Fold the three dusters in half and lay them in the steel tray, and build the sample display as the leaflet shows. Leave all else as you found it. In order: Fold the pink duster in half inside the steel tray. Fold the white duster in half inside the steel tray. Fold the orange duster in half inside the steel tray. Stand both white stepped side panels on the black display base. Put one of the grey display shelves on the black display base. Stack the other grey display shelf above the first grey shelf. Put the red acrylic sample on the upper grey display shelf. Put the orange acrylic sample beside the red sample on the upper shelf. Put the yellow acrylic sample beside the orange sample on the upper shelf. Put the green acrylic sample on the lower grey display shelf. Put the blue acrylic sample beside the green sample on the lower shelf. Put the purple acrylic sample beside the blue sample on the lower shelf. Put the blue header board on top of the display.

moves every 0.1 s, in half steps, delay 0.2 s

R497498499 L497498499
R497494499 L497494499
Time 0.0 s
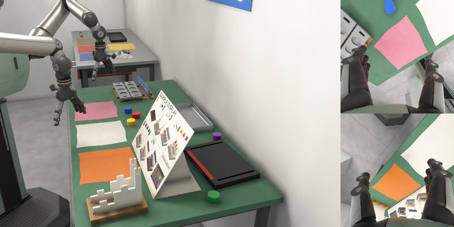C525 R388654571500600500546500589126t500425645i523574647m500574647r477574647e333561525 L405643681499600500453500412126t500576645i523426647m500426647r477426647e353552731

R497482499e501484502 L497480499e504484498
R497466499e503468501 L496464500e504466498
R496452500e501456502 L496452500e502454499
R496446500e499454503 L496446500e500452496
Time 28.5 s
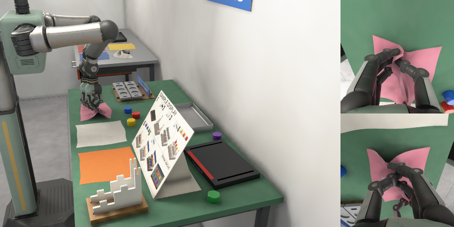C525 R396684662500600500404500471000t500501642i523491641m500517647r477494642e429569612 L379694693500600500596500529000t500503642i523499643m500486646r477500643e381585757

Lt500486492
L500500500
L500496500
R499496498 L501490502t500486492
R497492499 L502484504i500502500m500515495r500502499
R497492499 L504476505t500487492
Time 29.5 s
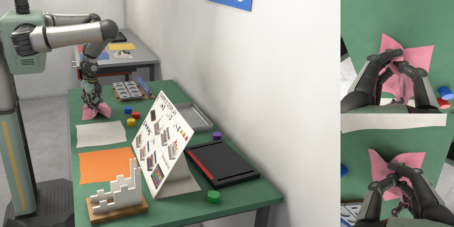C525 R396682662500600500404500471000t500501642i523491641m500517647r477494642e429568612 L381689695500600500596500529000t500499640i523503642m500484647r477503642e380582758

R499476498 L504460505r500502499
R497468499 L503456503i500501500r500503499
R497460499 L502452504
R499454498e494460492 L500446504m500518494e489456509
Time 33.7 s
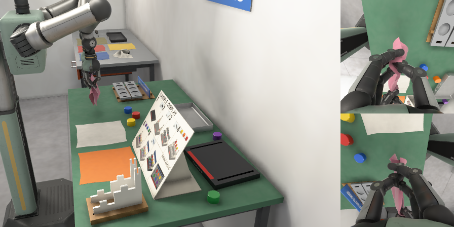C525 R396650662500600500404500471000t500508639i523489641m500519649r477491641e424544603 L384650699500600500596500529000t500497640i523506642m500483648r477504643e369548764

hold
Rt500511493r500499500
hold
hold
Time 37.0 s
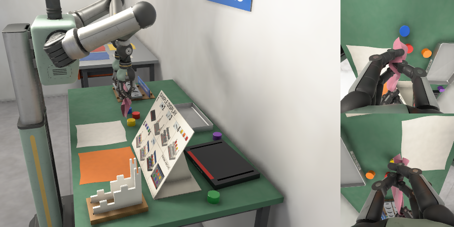C525 R447650624500600500404500473000t500507640i523489641m500520649r477490641e474544564 L435650661500600500596500527000t500497640i523506642m500483649r477504643e422548726

hold
L496498502
hold
L499500498
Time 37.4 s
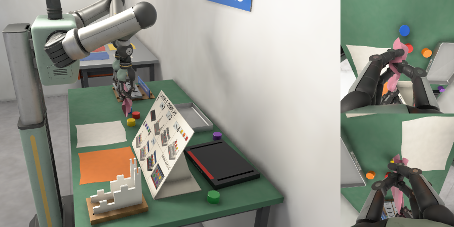C525 R447650624500600500404500473000t500508640i523489641m500520649r477490641e474544564 L435650661500600500596500527000t500497640i523506642m500483649r477504643e422548726

hold
hold
hold
hold
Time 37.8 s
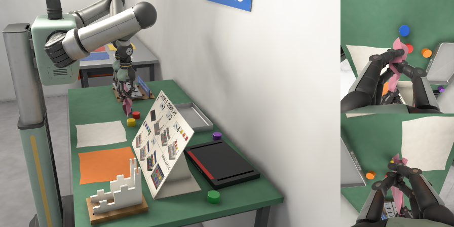C525 R447650624500600500404500473000t500507640i523489641m500520649r477490641e474544564 L435650661500600500596500527000t500497640i523506642m500483649r477504643e422549726

hold
hold
R504498498t500511492 L504498498
R510498498 L511498499
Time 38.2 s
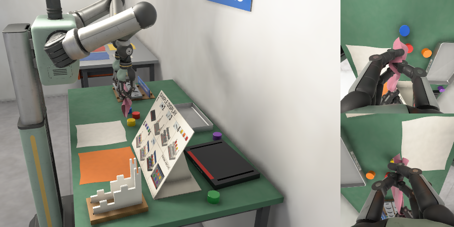C525 R447650624500600500404500473000t500508640i523489641m500520649r477490641e474544564 L435650661500600500596500527000t500497640i523506642m500483649r477504643e422549726

R521498497501500497500 L519498498501500497500
R528498498 L528498498
R537498499501498497500 L537498499501498497500
R546498499501498497500 L544498500501498497500
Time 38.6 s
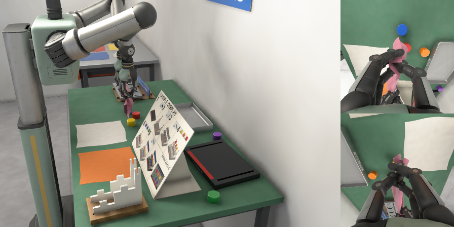C525 R451650623501600501404501473000t500507640i523489641m500520649r477490641e474544563 L439650661501600500596499527000t500497640i523506642m500483649r477504643e423549726

R556498497500500496500 L553498500500498496500
R560496497500500496500 L557498500502500495500
R561496499502498495500 L560498501502500495500
R561498499502498495500e498498492 L560498501502498495500e512498483
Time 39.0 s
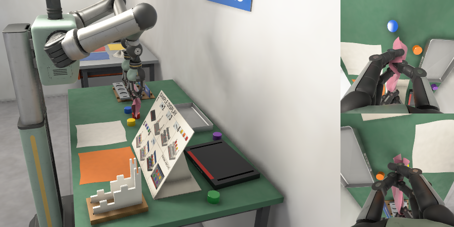C525 R462650623503600501404503472000t500507640i523489641m500520649r477490641e474545559 L450650661503600501596497528000t500497640i523506642m500483649r477504643e424549724

R562498500501498493500 L559498504501498493500e511498482
R563498502501500493500 L561498503501500493500e512500483
R564500506501500493500 L562500507501500493500
R564502506501500493500 L564502510501498493500
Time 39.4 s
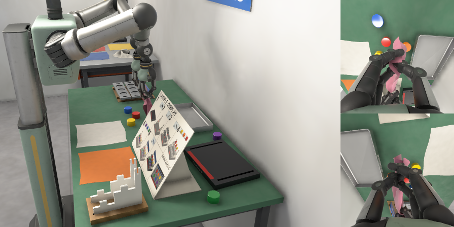C525 R476649624507600502404507471000t500508640i523489641m500520649r477490641e474544557 L463650661507600502596493528000t500497640i523506642m500483649r477504643e427549720

R565502508501500493500 L564502510501498493500
R566502509501500493500 L564500510503500492500
R563504508503500492500 L564500510503500492500
R561504509503500492500 L562502511503500492500
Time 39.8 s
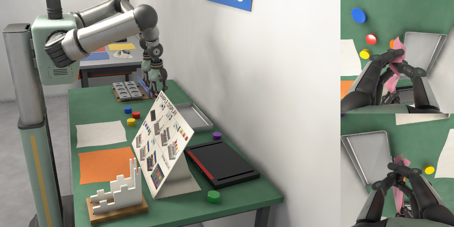C525 R491650626511599503405512472000t500507640i523489641m500520649r477490641e475546557 L478651663511599503595489529000t500497640i523506642m500483649r477504643e430550717

R561502509501500493500 L560504512501500493500
R562502511501500493500e502506523 L560504512501500493500
R559504513503500492500 L559504515503500492500
R556504512503500492500 L557502514503500492500e514506474
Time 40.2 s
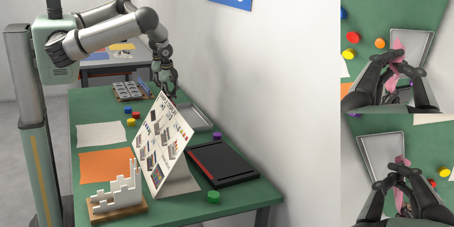C525 R505651628516599505405516472000t500508640i523489641m500520649r477490641e476548560 L492651666516599505594484528000t500497640i523506642m500483649r477504643e433552713

R557506509501500493500 L558502511501500493500e514508474
R555506510501500493500 L556502512501500493500e515512475
R556506512501500493500 L556506512501498493500
R553506511501500493500 L554506513501498493500
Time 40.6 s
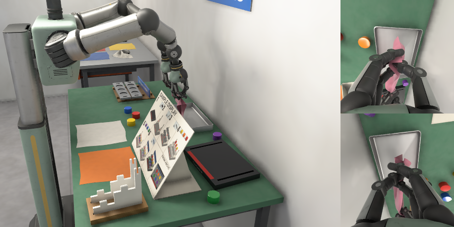C525 R518652631520598506406521472000t500508640i523489641m500520649r477490641e476550564 L506653668520598506594479528000t500497640i523506642m500483649r477504643e436554707

R551506510502500495500 L550506512501500493500
R546508510502498495500 L545506512502500495500
R539512509502500495500 L540510510502500495500
R536512508502500495500 L537512509
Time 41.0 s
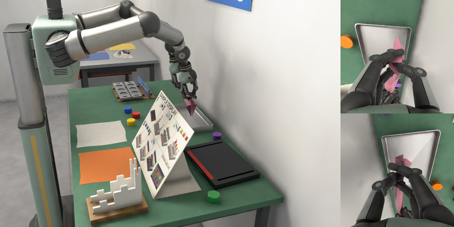C525 R530654634524597507407525472000t500507640i523489641m500520649r477490641e477553569 L518654671524597507593475528000t500497640i523506642m500483649r477504643e440557702

R530514508e506538522 L531514510
R525516506 L524514509
R518518505 L519514507
R515514504 L514514507501500497500
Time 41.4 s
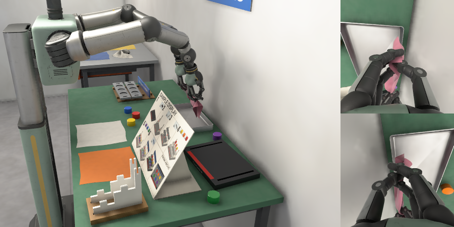C525 R538657635526596508408527472000t500508640i523489641m500520649r477490641e477559573 L526658673526596508592473528000t500497640i523506642m500483649r477504643e442561697

R511512504 L510512507
R508508503 L507508506
R503506503 L503506503
R500504500 L501504502
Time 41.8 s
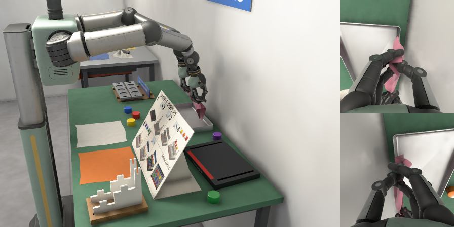C525 R542660637526596508408527472000t500507640i523489641m500520649r477490641e478563577 L530661674527596508592472527000t500497640i523506642m500483649r477504643e444565694

R499502498
hold
hold
hold
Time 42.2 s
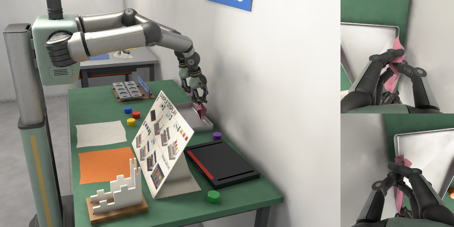C525 R543661637526596508408528472000t500507640i523489641m500520649r477490641e478564578 L531662674527596508592472527000t500497640i523506642m500483649r477504643e444566692

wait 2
R495500498 L496500500
R495504498 L494504501
R495508498 L493508499
R492512497 L493512499
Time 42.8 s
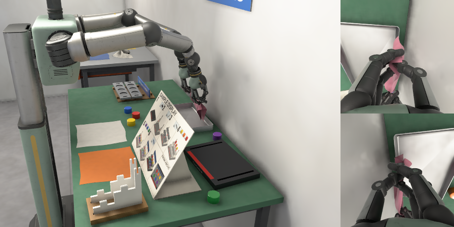C525 R543661637526596508408528472000t500508640i523489641m500520649r477490641e478564578 L530662674527596508592472527000t500497640i523506642m500483649r477504643e444566692

R489516496 L491516500
R488518497 L488518499
R488520497 L486518498
R485518496 L483518497498500501500
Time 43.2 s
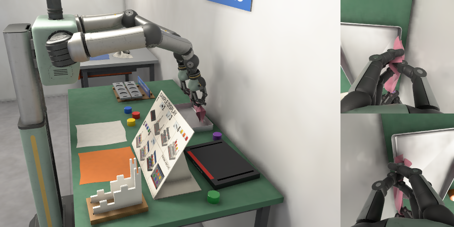C525 R542665637526596508408528472000t500507640i523489641m500520649r477490641e478566577 L529665674527596508592472527000t500497640i523506642m500483649r477504643e444568693

R481518493 L483516497
R480516494499500503500 L480516496499500503500
R480516494 L478516495
R480516494 L479516497
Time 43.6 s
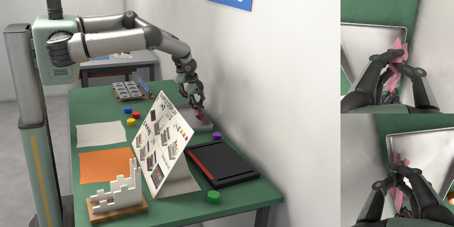C525 R539669636526596508408527472000t500508640i523489641m500520649r477490641e479568576 L527669673526596508592473527000t500497640i523506642m500483649r477504643e444570695

R479516492499500503500 L478516495
R477516493 L478516495499500503500
R477516493 L478516495
R477516493499500503500 L479516497499498503500
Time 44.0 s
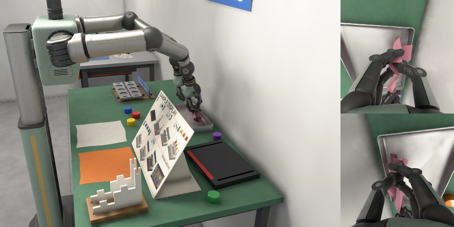C525 R535673634524597507407525472000t500507640i523489641m500520649r477490641e479569574 L522673672525597507593474527000t500497640i523506642m500483649r477504643e444571697

R479516492 L479516497
R480518494 L478516495499500503500
R480516494499500503500 L478516495
R479516492 L478516495499500503500
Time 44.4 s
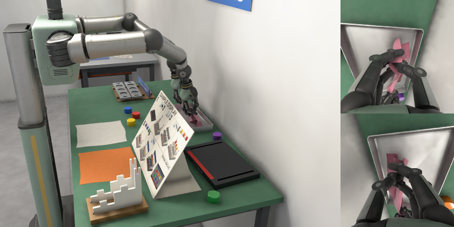C525 R531677633523597507407524472000t500507640i523489641m500520649r477490641e479570573 L518677671523597507593476528000t500497640i523506642m500483649r477504643e443573698

R479516492 L479516497e501504497
R480516494499500503500 L479516497499500503500e501506497
R480516494 L480516494
R480516494 L480516496
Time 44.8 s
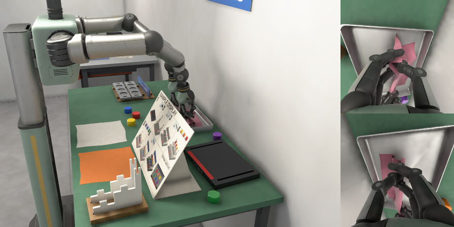C525 R527681632521597506407522472000t500508640i523489641m500520649r477490641e480572571 L514681670521597506593478528000t500497640i523506642m500483649r477504643e443574699

R481514493499500503500 L480514496499500503500
R481514493 L480514496
R483512492 L483512497499500503500
R484512494499500503500 L483510497
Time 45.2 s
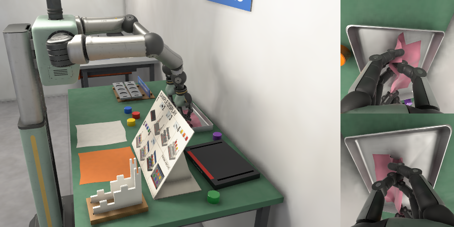C525 R523685631519598506406520472000t500507640i523489641m500520649r477490641e480574570 L510685668520598506594480528000t500497640i523506642m500483649r477504643e443575700

R482512495 L483510497499500503500
R482512495 L483512497
R485508496499500503500 L484510499
R487508495 L486508498499500503500
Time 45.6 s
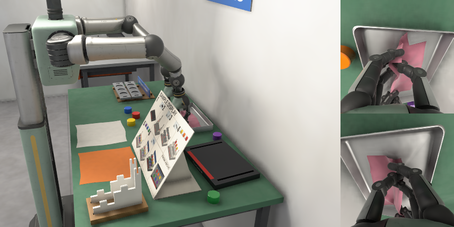C525 R520688630518598505406519472000t500508640i523489641m500520649r477490641e480576569 L507688667518598505594481528000t500497640i523506642m500483649r477504643e443577701

R489504496 L490506498
R494502496 L493502499
hold
R497500499
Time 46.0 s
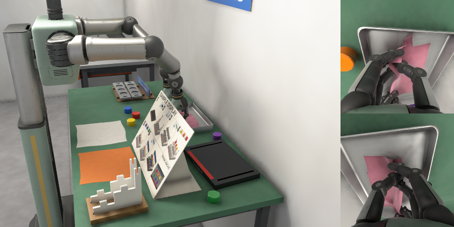C525 R517689629517598505406518472000t500508640i523489641m500520649r477490641e480577569 L505690667517598505594483528000t500497640i523506642m500483649r477504643e443578701

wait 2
Rt500511493m500478492 L497498499t500488493
R497498499t500503497i500507502m500484494r500507502 L496498500t500496497i500494502m500514495r500497501
R495498498498498501500t500486502i500518504m500493496r500519504 Lt500513503i500484504m500504497r500484503
R495496498499498503500t500475505i500530505m500500497r500523504 L496496500501500502500t500523504i500478504m500497498r500478503
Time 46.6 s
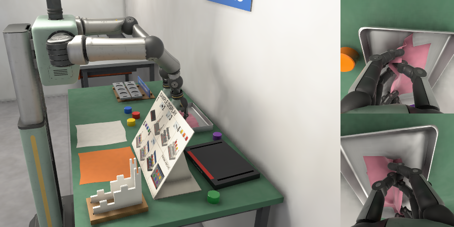C525 R517690629517598505406517472000t500507640i523489641m500520649r477490641e480577569 L505690667517598505594483528000t500497640i523506642m500483649r477504643e443578701

R496496500t500472505m500503498r500525504 L495496498499500503500t500525504m500495498r500480502
R496496500t500478503 L494496496t500520503i500481502m500492500r500486502
R496498500499500503500t500479501i500498501m500493500r500500501 Lt500510501i500485501m500494500r500493501
R494498501t500493497i500477498m500475498r500478498 L495498498499500503500i500487501
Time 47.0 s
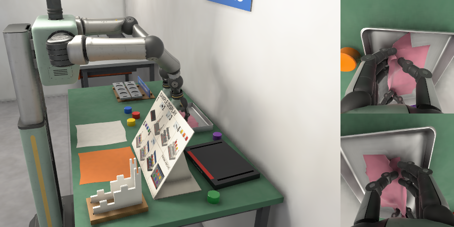C525 R517690629515599505406516471011t500489645i523513646m500518646r477511646e480577569 L504690667515599505595484528014t500514644i523488646m500482647r477485646e443578701

R493498499t500502499i500501500m500499500r500501500 Lt500501500i500498500m500499500
Rt500503499i500509499m500508499r500509499 L495498498i500504500m500501500
Ri500514500m500514500 Lm500502500
R496496500499500503500i500509500r500508500 L496498500
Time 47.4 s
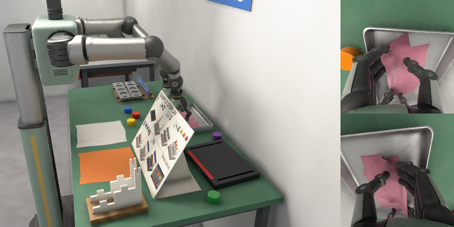C525 R516690629514599504405515471014t500475645i523506647m500507647r477506647e480577569 L503690666514599504595485528029t500523645i523473647m500477647r477479647e443578701

Rm500504500 L496498500i500502500
Ri500502500
Rm500501500
hold
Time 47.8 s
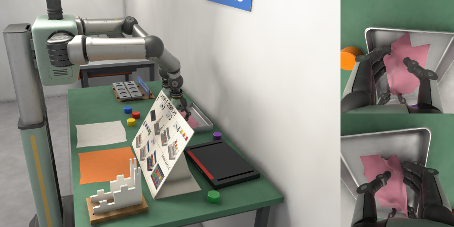C525 R515689628513599504405514471025t500477645i523521647m500520647r477520646e480576569 L503690666514599504595485528027t500523645i523478647m500478647r477478647e443578701

Rt500499500i500501500m500501500r500502500 Lt500501500i500499500m500499500r500499500
R497496499 L498494501499500503500
R497492499i500501500 L497492499
R496488500m500501500 L497488499
R495486498499502503500 L495486498501500502500
R495484498e499492507 L494484501499500503500
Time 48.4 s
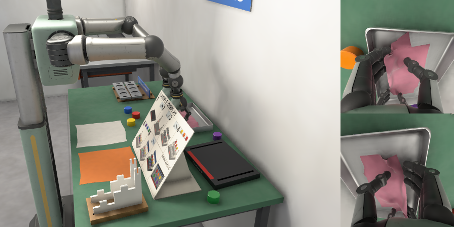C525 R515689628513599504405513471028t500476645i523522647m500522646r477522646e480576569 L503689666513599504595487528028t500524645i523478647m500478647r477478647e443578701

R497484499499500503500e500488504 L493484499499500503500
R496484500e499490507 L496484500499500503500
R496480500499500503500 L497482499
R497472499 L498474501499500503500
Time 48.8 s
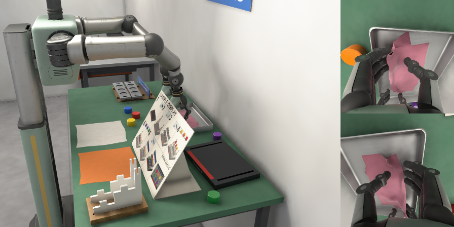C525 R515686628512599503405512472029t500476645i523522647m500522646r477522646e480574569 L502687666512599503595488528029t500524645i523478647m500478647r477478647e442576702

R500466500 L498466501
R498462501499500503500 L498460501
R499460498 L497458499
R500458500 L500458500
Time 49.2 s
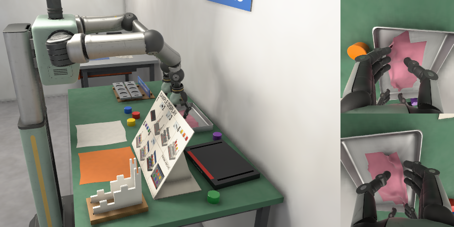C525 R515681628510599503405511471029t500476645i523522647m500523646r477523646e480570568 L502681666510599503595490528029t500524645i523478647m500478647r477478647e442572702

R500460500 L501460502501500502500
R500466500 L500466500499500503500
R500476500 L497476499
L498488501
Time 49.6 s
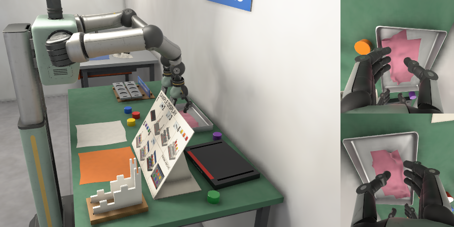C525 R515672628509600503405510472029t500476645i523522647m500523646r477523646e480565567 L503673666509600503595490528029t500524645i523478647m500478647r477478647e441567703

R498494501
hold
R497498499501500502500 L497498499
hold
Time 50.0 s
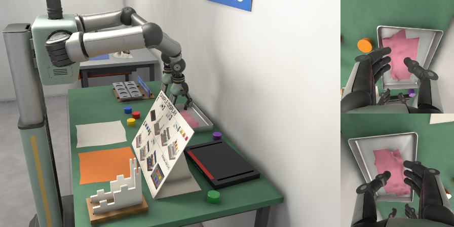C525 R515669628509600502405509471029t500476645i523522647m500523646r477523646e479564567 L503670666509600502595491528029t500524645i523478647m500478647r477478647e441566703

hold
R506506499t500498500i500502500m500502500r500502500 L504506505t500501500i500498500m500498500r500498500
R517514499498500501500 L511514510499500503500t500502500
R530524499497500503500i500502500 L521524517498500505500
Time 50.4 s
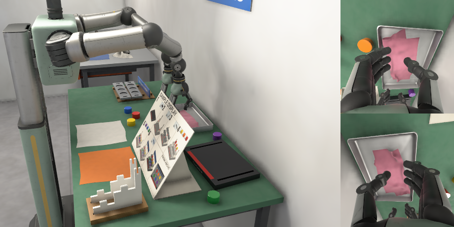C525 R515669628508600503405509471029t500476645i523522647m500523646r477523646e479564567 L503670666508600502595491528029t500524645i523478647m500478647r477478647e441566703

R539532500498500505500 L529530520498500505500
R542536501499500507500 L531534521500500504500
R543534498498500505500 L531532521500500504500
R541532499498500505500e490558560 L530532522498500505500
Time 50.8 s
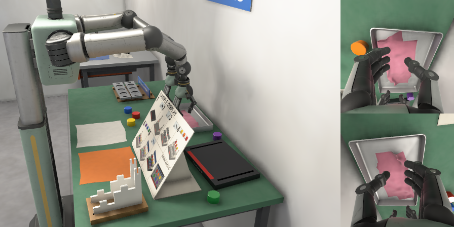C525 R522674628505600501404506471032t500474645i523524647m500524647r477524646e479569572 L507675669505600501596495529032t500526645i523476647m500476647r477476647e443570699

R537532499e486566557 L527530521498500505500
R524530500499500503500e484562556 L517528514
R513526499e483548545 L510526507500500500500
R502526499 L499528503
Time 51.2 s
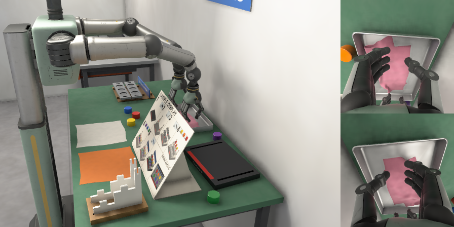C525 R531682628501600500404501471032t500474645i523524647m500524647r477524646e478580583 L514682674500600500596500529032t500526645i523476647m500476647r477476647e446579689

R497522499 L496524502
R495522498 L494522501
R497516497 L496516500
R497512497 L496512500
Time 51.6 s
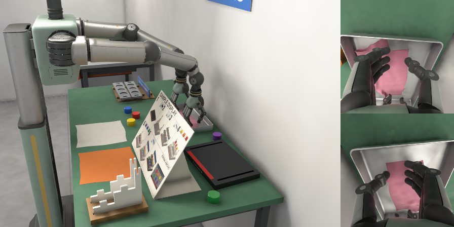C525 R533688628500600500404500471032t500474645i523524647m500524647r477524646e475587588 L516688675500600500596500529032t500526645i523476647m500476647r477476647e446585685

R495510498 L496510500
R495508498 L496508500
R495506498 L493506499
R495508498 L494504501
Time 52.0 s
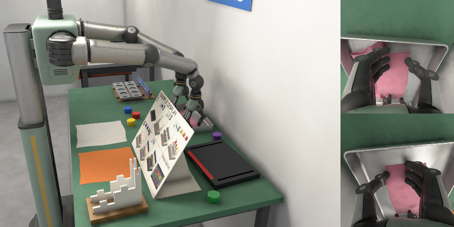C525 R534692628500600500404500471032t500474645i523524647m500524647r477524646e474590590 L516691675500600500596500529032t500526645i523476647m500476647r477476647e446588683

L496504502
R495510498
Rm500501501r500501501 Lm500499500
Li500499500
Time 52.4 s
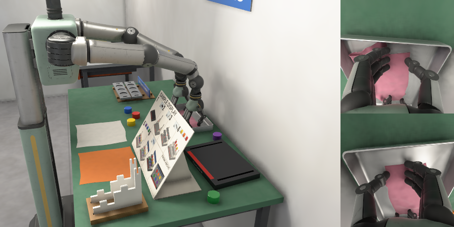C525 R533692628500600500404500471032t500474645i523524646m500524646r477524646e474590591 L516693675500600500596500529032t500526645i523476647m500476646r477476647e446589683

Ri500501500
Rt500501500i500499500m500500501r500500501 Lt500498500i500502500m500501501r500502500
Rt500505500i500495500m500496500r500496500 Lt500495500i500506500m500505500r500505500
Rt500508500i500492500m500493500r500493500 Lt500491500i500509500m500508500r500509500
Rt500511500i500490500m500490500r500490500 Lt500490500i500505500m500510500r500510500
R495508498t500504499i500499500m500499500r500499500 Lt500495500i500505500m500504500r500505500
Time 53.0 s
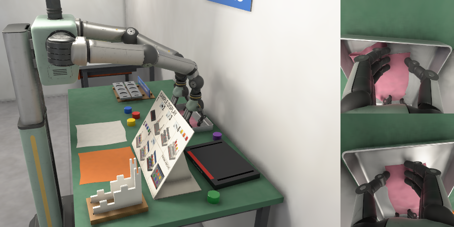C525 R533692628500600500404500471031t500474645i523524646m500524646r477524646e474591591 L516693675500600500596500529031t500526645i523477647m500476646r477477647e446589682

Rt500513495i500495498m500495499r500495499 Lt500495500i500505500m500504500r500504500
R494508496t500521491i500490497m500491497r500490497 Lt500496499i500503500m500501500
Rt500521491i500489497m500490497 L496502500t500487495i500506498m500506498r500506498
Rr500492498 Lt500480491i500510496m500510497r500510496
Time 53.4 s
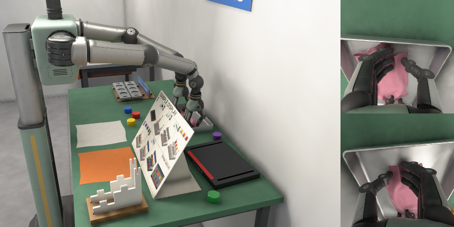C525 R534692628500600500404500471015t500483644i523515645m500516645r477516645e474591591 L516693675500600500596500529014t500517645i523485646m500485646r477486646e446589682

Rt500510496i500495499m500493499r500495499 Lt500485493i500508497m500508498r500508497
Rt500508497r500497500 Lt500493497i500504499m500504499r500505499
Rt500506498i500499500m500493499r500499500 Lt500496499i500499501m500504500r500500501
Rt500504499i500501501m500494500r500501501 Lt500499500i500497502m500503500r500498502
